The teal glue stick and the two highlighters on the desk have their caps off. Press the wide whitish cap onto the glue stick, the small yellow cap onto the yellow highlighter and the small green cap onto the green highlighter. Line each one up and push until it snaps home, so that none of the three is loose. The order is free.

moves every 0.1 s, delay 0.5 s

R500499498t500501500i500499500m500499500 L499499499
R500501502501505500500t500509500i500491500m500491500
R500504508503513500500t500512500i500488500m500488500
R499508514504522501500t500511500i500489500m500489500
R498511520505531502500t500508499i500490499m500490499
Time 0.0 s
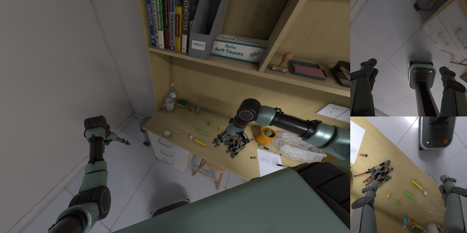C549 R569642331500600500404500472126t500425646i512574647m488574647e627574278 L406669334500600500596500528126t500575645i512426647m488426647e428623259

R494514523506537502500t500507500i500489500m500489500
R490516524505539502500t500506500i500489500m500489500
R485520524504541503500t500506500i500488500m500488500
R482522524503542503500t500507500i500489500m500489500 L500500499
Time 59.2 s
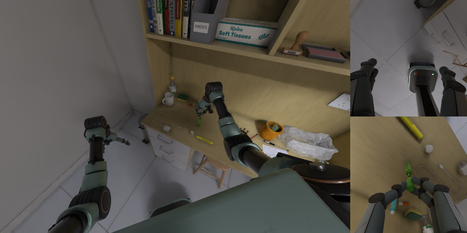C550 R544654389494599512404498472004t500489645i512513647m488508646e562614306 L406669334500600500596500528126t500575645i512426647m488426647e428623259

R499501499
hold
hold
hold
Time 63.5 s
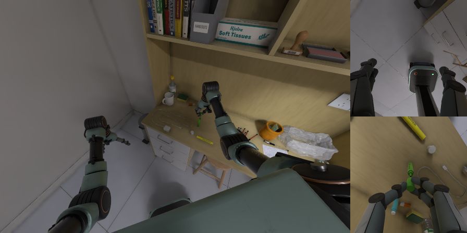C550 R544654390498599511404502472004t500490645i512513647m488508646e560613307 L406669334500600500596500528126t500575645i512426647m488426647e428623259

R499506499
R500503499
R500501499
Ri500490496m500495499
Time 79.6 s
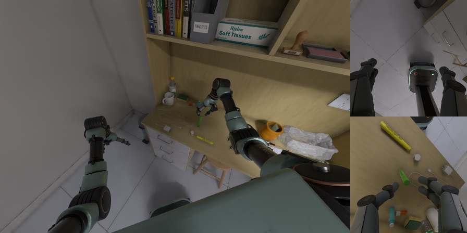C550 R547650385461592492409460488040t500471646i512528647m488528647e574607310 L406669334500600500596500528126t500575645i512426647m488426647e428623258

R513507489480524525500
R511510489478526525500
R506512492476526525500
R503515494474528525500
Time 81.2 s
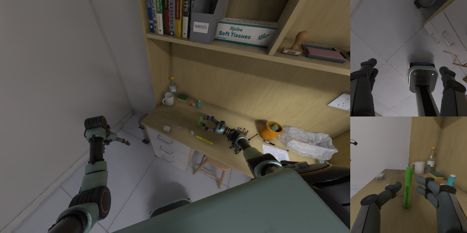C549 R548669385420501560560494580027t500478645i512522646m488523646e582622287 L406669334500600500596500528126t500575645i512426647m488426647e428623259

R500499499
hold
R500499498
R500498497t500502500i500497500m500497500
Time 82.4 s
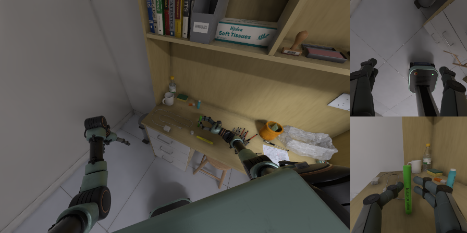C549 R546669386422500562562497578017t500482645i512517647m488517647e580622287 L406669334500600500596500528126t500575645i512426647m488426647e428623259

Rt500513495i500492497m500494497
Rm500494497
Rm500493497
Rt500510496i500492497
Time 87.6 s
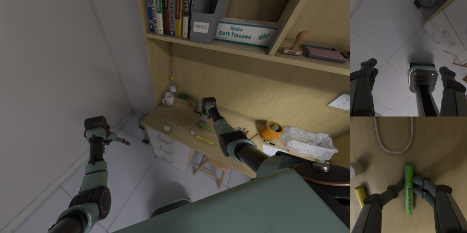C550 R550685388498600501544500590019t500481645i512518647m488517646e558612309 L406669334500600500596500528126t500575645i512426647m488426647e428623259

R488475490512455486500
R485472488513454486500
R483470486512453487500
R482470484512453488500
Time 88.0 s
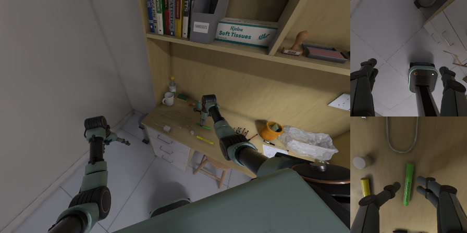C550 R549676388505600508519491598034t500474645i512525647m488524646e559616304 L406669334500600500596500528126t500575645i512426647m488426647e428623258

R482469484512453488500
R483469483512453488500
R483469482512452488500
R485471482512452488500
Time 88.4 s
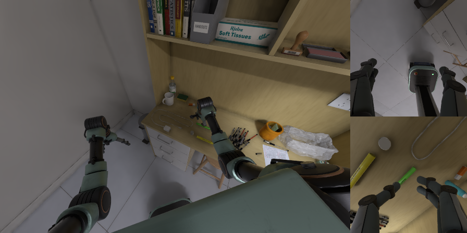C550 R543665384510594532451477584034t500474645i512525647m488525646e557626289 L406669334500600500596500528126t500575645i512426647m488426647e429623259

R488474484511454489500
R492479486510457490500
R496483488509461491500
R499489491506471494500
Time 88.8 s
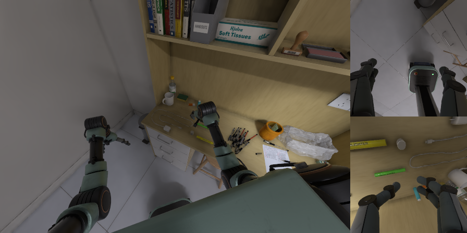C549 R535652377496586551406479528034t500474645i512525647m488525646e561630277 L406669334500600500596500528126t500575645i512426647m488426647e429623259

R500493494504481496500
R500496496502490498500
hold
hold
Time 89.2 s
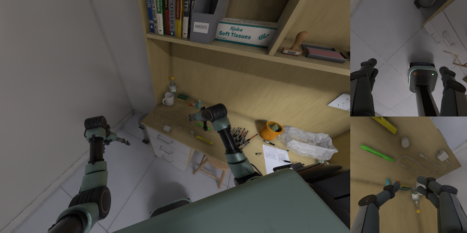C549 R531642371475580555407495465034t500474645i512525647m488525646e575629273 L406669334500600500596500528126t500575645i512426647m488426647e428623259

hold
hold
R500503499e499503500 L500503499e500503501
R500509499e499510500 L500509499e500509501
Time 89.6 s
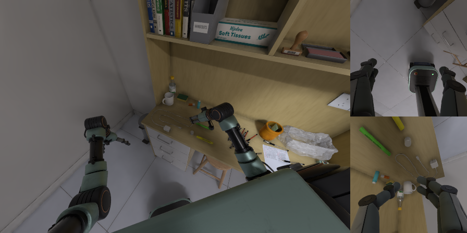C549 R530641370468579553415500448034t500474645i512525647m488525646e581626274 L406669334500600500596500528126t500575645i512426647m488426647e428623259

R500516499e499517501 L500516499e500516501
R500521499e499521500 L500521499e500520501
R500525499e498522498 L500525499e500521500
R500524499e498522498 L500524499e500521500
R500520499e499521500 L500520499e500520501
R500519499e499521501 L500519499e500520501
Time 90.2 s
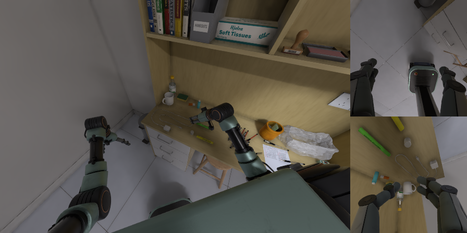C549 R530641370468579553414500448034t500474645i512525647m488525646e581628274 L406669334500600500596500528126t500575645i512426647m488426647e428625259

R500519499e499521501 L500519499e500520501
R500519499e499521501 L500519499e500520501
R500520499e499521500 L500520499e500520501
R500519499e499521501 L500519499e500520501
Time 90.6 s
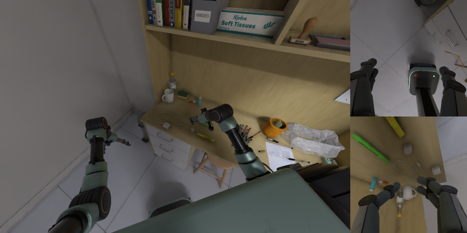C549 R530643370468579553414500448034t500474645i512525647m488525646e581628273 L406671334500600500596500528126t500575645i512426647m488426647e428625259

R500518499e499521501 L500519499e499520501
R500519499e499521501 L500520499e499520501
R500519499e499521501 L500519499e499520501
R500517499e500521502 L500516499e499520502
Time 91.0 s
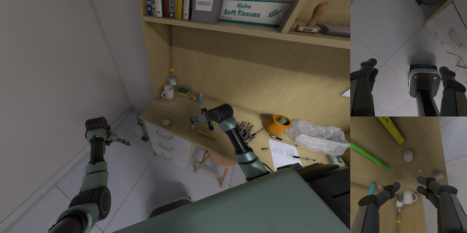C549 R530643370468579553414500448034t500474645i512525647m488525646e581628273 L406671334500600500596500528126t500575645i512426647m488426647e428625259

R500510499e500517504 L500510499e499516502
hold
hold
hold
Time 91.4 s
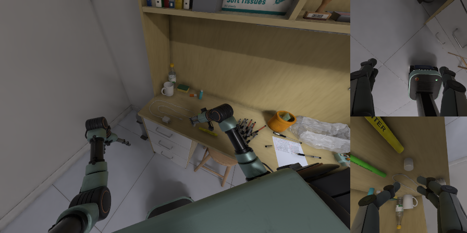C549 R530643370468579553414500448034t500474645i512525647m488525646e581627273 L406671334500600500596500528126t500575645i512426647m488426647e428624259

L500500499
hold
R500502500
R499508499501500500500
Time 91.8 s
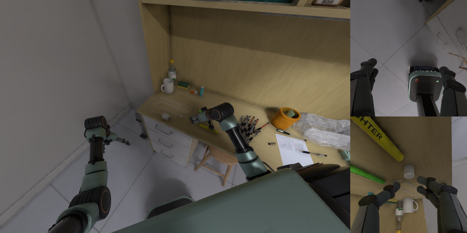C550 R530641370468579553414500448034t500474645i512525647m488525646e582626274 L406669334500600500596500528126t500575645i512426647m488426647e428623259

R499513499502500501500
R499515499
R500514499
R500510499
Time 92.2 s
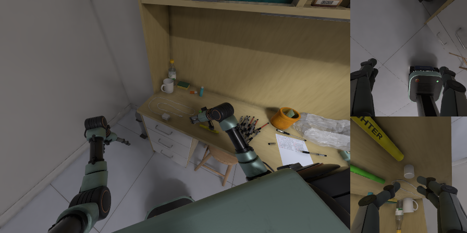C549 R530641370468579553414500448034t500474645i512525647m488525646e581626274 L406669334500600500596500528126t500575645i512426647m488426647e428623259

R500505499
hold
hold
Rt500504500i500495500m500495500
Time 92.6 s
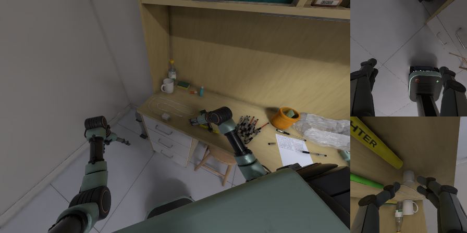C549 R530647370467578554414500448034t500474645i512525647m488525646e580628270 L406669334500600500596500528126t500575645i512426647m488426647e428623259

hold
Rt500504500
Rt500504500i500495500m500495500
Rt500504500i500495500m500495500
Rt500504500m500495500
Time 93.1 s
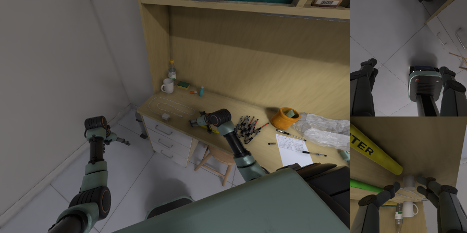C549 R530649370467578554414500448033t500475645i512524646m488524646e580628269 L406669334500600500596500528126t500575645i512426647m488426647e428623259

Rt500502500i500495500m500495500
Ri500498499m500499499
Rt500513495i500491496m500491496
Rt500523489i500484493m500484493
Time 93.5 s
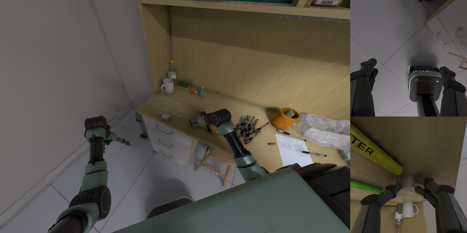C549 R530649370467578554414500448023t500479645i512519646m488519646e580628269 L406669334500600500596500528126t500575645i512426647m488426647e428623259

hold
Rt500517492i500486495m500487495
Rt500516493
hold
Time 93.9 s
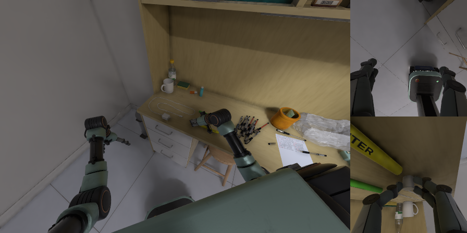C549 R530649370467578554414500448018t500481645i512517646m488516646e580628269 L406669334500600500596500528126t500575645i512426647m488426647e428623259

hold
hold
hold
hold
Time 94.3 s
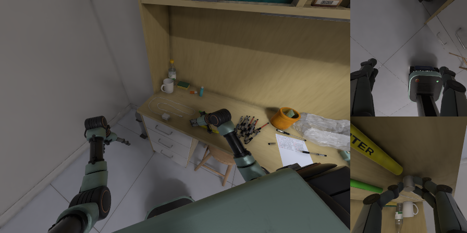C549 R530649370467578554414500448016t500483644i512517646m488515646e580628269 L406669334500600500596500528126t500575645i512426647m488426647e428623259

R500500500
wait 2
R500490502500502500500
R501479507499504500500
R505472522499508500500
R510470537498511500500
R513471547498511500500
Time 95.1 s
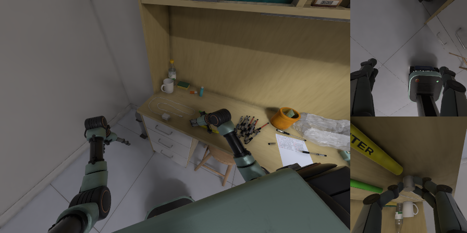C549 R530649370467578554414500448016t500483644i512517646m488515646e580628270 L406669334500600500596500528126t500575645i512426647m488426647e428623259

R514473552498510500500
R515476553498509500500
R515477552498508500500t500519492i500483493m500485494
R516479554499508500500t500521490i500481492m500483493
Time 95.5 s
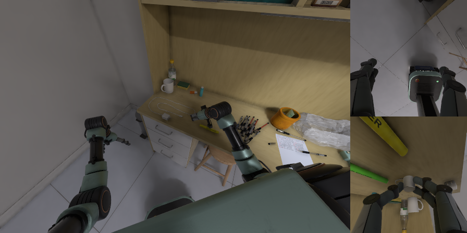C549 R532639379473579555409499458016t500483644i512517646m488515646e577626281 L406669334500600500596500528126t500575645i512426647m488426647e428623259

R515482553499509500500t500523489i500479491m500481492
R515485551499509500500
R514488547499508500500
R514492543499508500500
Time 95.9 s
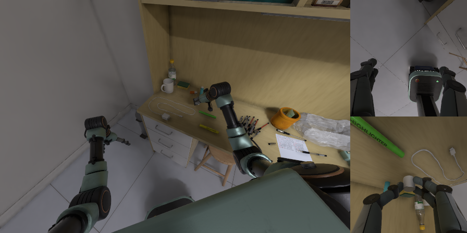C550 R540628405481581556404497471016t500483644i512517646m488515646e571617301 L406669334500600500596500528126t500575645i512426647m488426647e428623259

R512496538499509499500
R508503528500508499500
R506507519500507500500
R504509511499506500500
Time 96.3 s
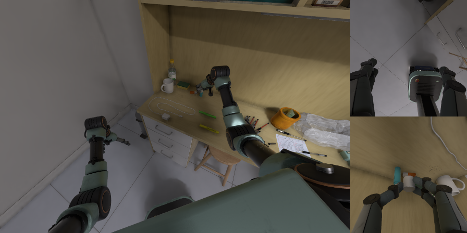C550 R545623424486582555402496482015t500483644i512516646m488514646e564602317 L407669334500600500596500528126t500575645i512426647m488426647e429623259

R501508504500504500500
R500506500t500521490i500481492m500484493
Rt500516494i500486495m500488496
hold
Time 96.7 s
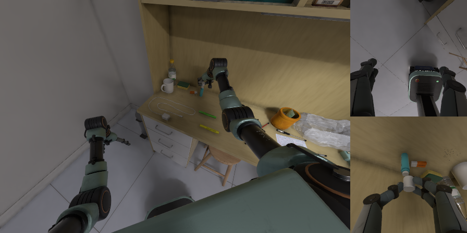C550 R550624437493583555400496493015t500483644i512516646m488514646e558588326 L407669334500600500596500528126t500575645i512426647m488426647e429623258

R500499498i500485494
Rt500516493m500488495
hold
hold
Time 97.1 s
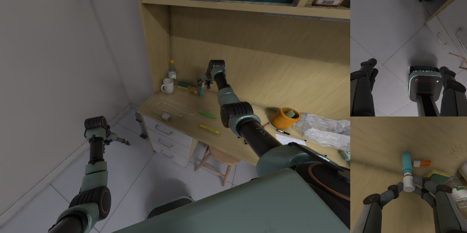C550 R550627439495583555400495497015t500483644i512516646m488515646e557587327 L407669334500600500596500528126t500575645i512426647m488426647e429624258

hold
hold
R500498498
hold
hold
